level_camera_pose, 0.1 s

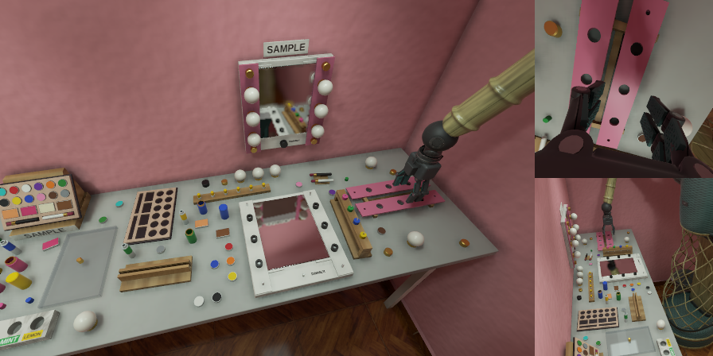R 490 649 573, 0 100 -1, 20 0 -98, 70. Camera 1541, 0 72 70, 100 0 0
R623662393500600499520500402070

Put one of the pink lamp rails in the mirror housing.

R623665393
